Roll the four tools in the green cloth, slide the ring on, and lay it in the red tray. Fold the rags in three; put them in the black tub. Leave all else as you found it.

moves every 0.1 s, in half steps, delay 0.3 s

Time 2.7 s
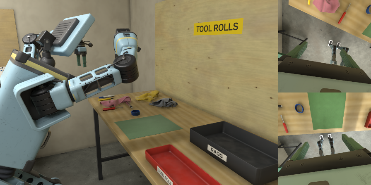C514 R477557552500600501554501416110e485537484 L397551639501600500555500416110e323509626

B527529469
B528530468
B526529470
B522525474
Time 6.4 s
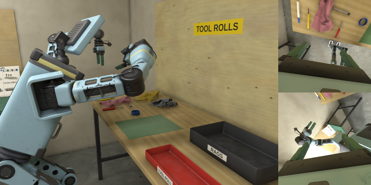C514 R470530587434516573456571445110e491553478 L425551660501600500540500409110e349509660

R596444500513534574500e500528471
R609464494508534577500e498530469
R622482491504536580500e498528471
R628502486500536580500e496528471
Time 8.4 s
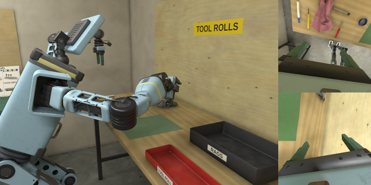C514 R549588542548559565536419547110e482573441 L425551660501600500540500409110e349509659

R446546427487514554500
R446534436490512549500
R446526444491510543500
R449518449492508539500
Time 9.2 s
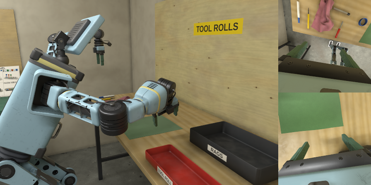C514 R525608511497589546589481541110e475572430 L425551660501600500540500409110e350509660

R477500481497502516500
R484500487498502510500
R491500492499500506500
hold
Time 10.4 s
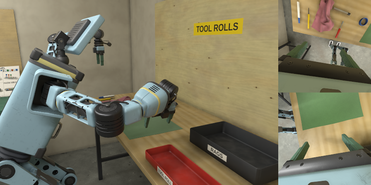C514 R518608504482588543592500539110e473572427 L425551661501600500539500408110e348510660

L475510532501510494500e468518506
L472514535501512494500e464522507
L470520537501516494500e461526508
L468524536502518492500e459532510
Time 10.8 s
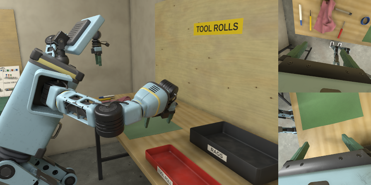C514 R518608504482588544592500539110e473572427 L420553667505600501534499406110e342513661

L468528536502520492500e457538509
L470534535500524492500e459542510
L473540531500526492500e463546511
L478546526502530490500e465554513
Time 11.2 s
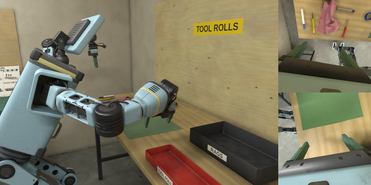C514 R518608504482588544592500539110e473572427 L413558675511599501521498402110e333520663

L483552521502536490500e470560514
L491556514502540490500e480562516
L499560506500544492500
L509562498502548490500
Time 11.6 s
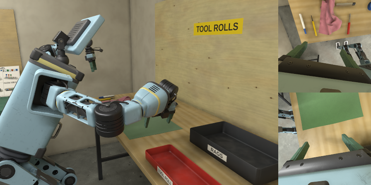C514 R518608504482588544592500539110e473572427 L408568681518598498498498400110e326532666

L519564490502552490500e504568519
L529564479504558491500e514572521
L537562471504564491500e524566521
L541560458504570491500e536564524
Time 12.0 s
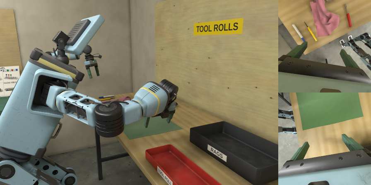C514 R517608504482588544592500539110e473572427 L411583681524597490458501409110e324546670

L545558448506576491500e547562522
Re502500500 L549554441506580493500e557554520
L550546437508582493500e566546518
L556538428510590492500e576536518
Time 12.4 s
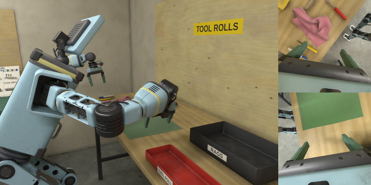C514 R517608504482588543592500539110e473572427 L419594673523596482422508438110e332560674

L552532429512586492500e573526513
L544522436514580493500e572516509
L539518439514576493500e568506506
L536514444513574495500e567496504
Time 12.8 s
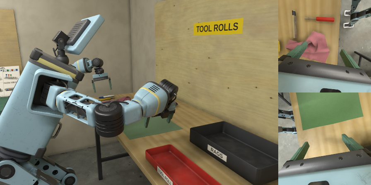C514 R518609504482588543592500539110e473572427 L430603658515596477401514496110e347568678

L531510447515570497500e565494501
L528508453515566497500e562490498
L523506460515560497500e554484497
L519502467515554499500e550482496
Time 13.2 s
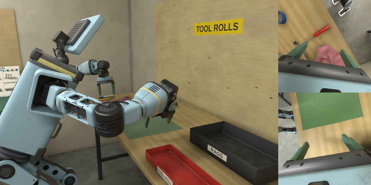C514 R518608504482588543592500539110e473572427 L438606646507598482415515551110e362568678

L516500473515548499500e544480495
L513500478512542500500e538480494
L510500482512536500500e532484494
L507500487510528500500e524484495
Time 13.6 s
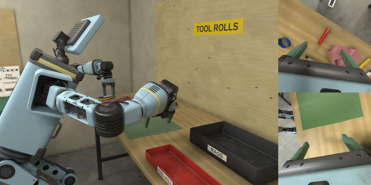C514 R518609504482588543592500539110e473572427 L442607638502600492444508582110e373564677

L504500491506520501500e517488495
L503498495504514501500e515492495
L503502496502508500500
hold
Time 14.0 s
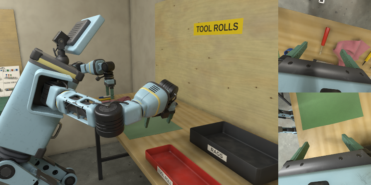C514 R518608504482588544592500539110e473571427 L444607635500600499463501593110e378561676

L500498500500500500500
hold
L500500500
L500502500500500500486
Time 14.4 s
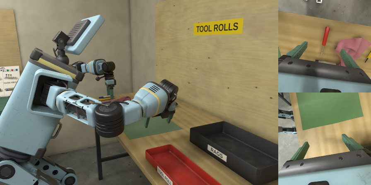C514 R518608504482588543592500539110e473572427 L444607635500600500467500594110e379561676

L500510500
L500520500500500500475
L500534502
L500544502500500500485
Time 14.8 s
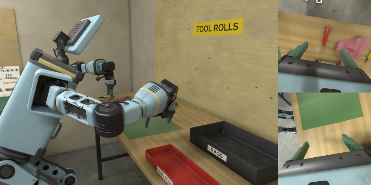C514 R518608504482588543592500539110e473572427 L444608635500600500467500594096e379561676

L500552500
L500556500500500500485
L500554500
L502548500500498500485e502512498
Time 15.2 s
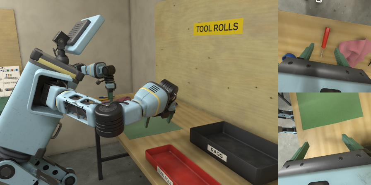C514 R518608504482588543592500539110e473572427 L444618635500600500467500594060e379565676

L502536500
L500522502
L498510500
hold
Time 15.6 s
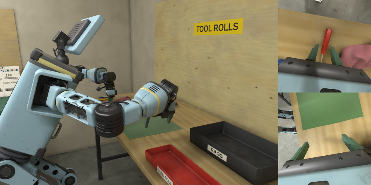C514 R518608504482588543592500539110e473572427 L444627635500600500466500594038e379568676

L500500500
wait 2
L500502500
L500504500
L502504500
L502504500
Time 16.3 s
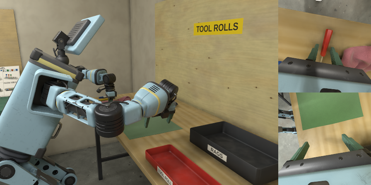C514 R518608504482588543592500539110e473572427 L444628635500600500466500594038e379569676

L500504500
L498506500
hold
L500504500
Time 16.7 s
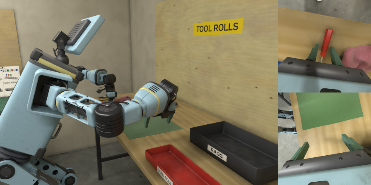C514 R518608504482588543592500539110e473572427 L444629635500600500466500594038e379569676

L500504500
L500506500
L500506500
hold
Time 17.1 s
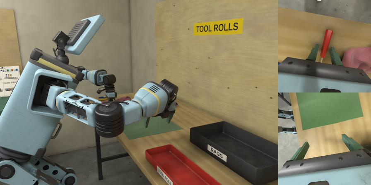C514 R518608504482588543592500539110e473572427 L444630635500600500466500594038e379570676

L500500500
hold
hold
hold
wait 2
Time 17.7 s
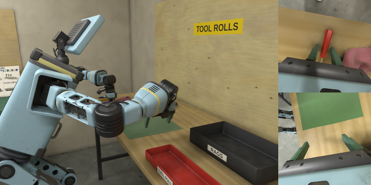C514 R518608504482588543592500539110e473572427 L444631635500600500466500594038e379570676

L500498498500502498494
L500496498
L500496500500500500494
L500498500500500500500
L502500500500500500494
hold
L500500500500500500494
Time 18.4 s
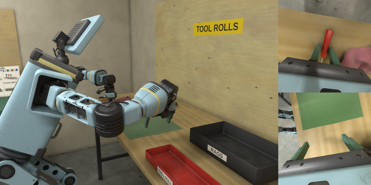C514 R518608504482588543592500539110e473572427 L444630635500600500467500594029e379570676

hold
L500500500500500500494
hold
L500500500500500500494
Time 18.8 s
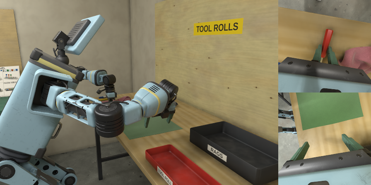C514 R518608504482588543592500539110e473572427 L444630635500600500467500594019e379570676

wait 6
L500490498500498500500
L501480496500496500500
L503468495500492500500
L506460493500490500500
L506460489500488500500
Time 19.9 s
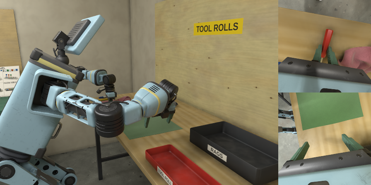C514 R518608504482588543592500539110e473572427 L444628635500600500465500594019e379569676

L507466487500486500500
L512474480500482500500
L516480471500480500500
L525482458500476500500
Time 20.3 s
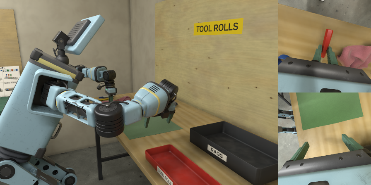C514 R518608504482588543592500539110e473572427 L446620633501600500457500590019e381567675

L534482446500472500500e557490479
L540484435500470500500e569488471
L542486427500466500500
L547488422500464500500
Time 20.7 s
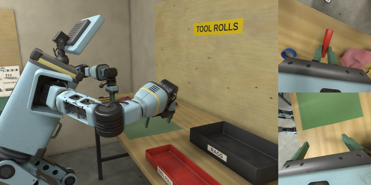C514 R517608504482588543592500539110e473572427 L451616624501600500441500581019e391565672

L550488418500462500500
L550490416498462500500
L548492418498462500500e569492443
L544496423500464500500
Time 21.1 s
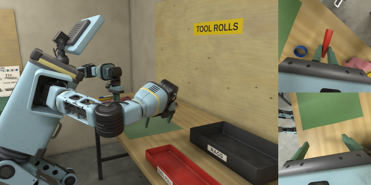C514 R518608504482588543592500539110e473572427 L461613607500600501422500563019e408564663

L543498429500466500500
L543500431500466500500
L540502433500466498500
L541506431500464498500
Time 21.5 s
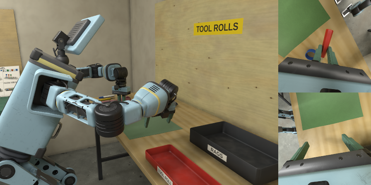C514 R518609504482588543592500539110e473572427 L472612589500600500407500537019e422563649

L543508431500462500500e543498431
L543510431500462500500e539498429
L543512429500462498500e536502426
L540516433500462498500e529506428
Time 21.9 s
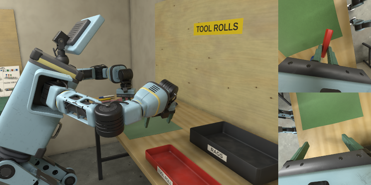C514 R518608504482588543592500539110e473572427 L479613576500600501401500513019e432564635

L537518438498464500500e524508432
L532516445498468500500
L528518453500472500500
L522518464500476498500
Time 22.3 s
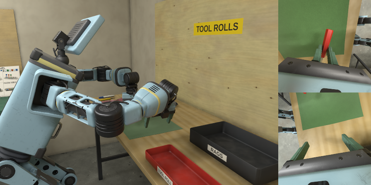C514 R518608504482588543592500539110e473572427 L488616561500600500401500485019e438564619

L516518473500480498500
L511522484500486500500
L508524491500490500500
L503524495500492500500
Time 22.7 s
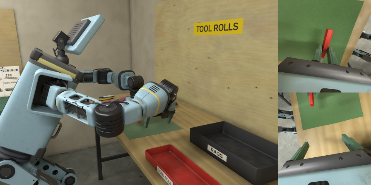C514 R518608504482588543592500539110e473572427 L494621552500600501406500466019e441567609

L501518496
L500510498500498500500
hold
hold
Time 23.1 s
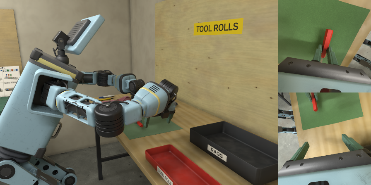C514 R518608504482588543592500539110e473572427 L494625551500600501408500461019e441569606

hold
L504506501
L506512501
L507514504500502500500
L507512504
hold
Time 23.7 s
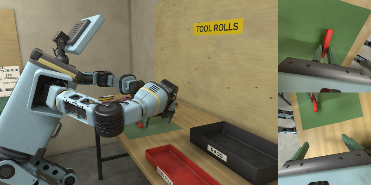C514 R518608504482588543592500539110e473572427 L495626551500600501408500461019e441570605

hold
hold
L500500500
L500502500
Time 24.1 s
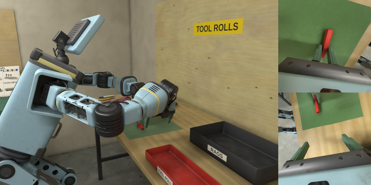C514 R518608504482588543592500539110e473572427 L496629552500600501408500462019e441571605

L500504500
L500504500
L500504500
hold
L500504500
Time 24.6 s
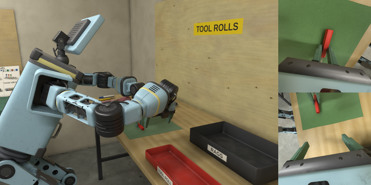C514 R518608504482588543592500539110e473572427 L496629552500600501408500462019e441572605

hold
L500504500
L500500500
hold
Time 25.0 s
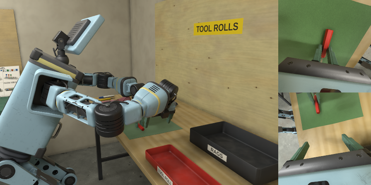C514 R517608504482588543592500539110e473572427 L496630552500600500408500462019e441572605

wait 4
L500500500500500500510
L500500502498500500507
hold
hold
hold
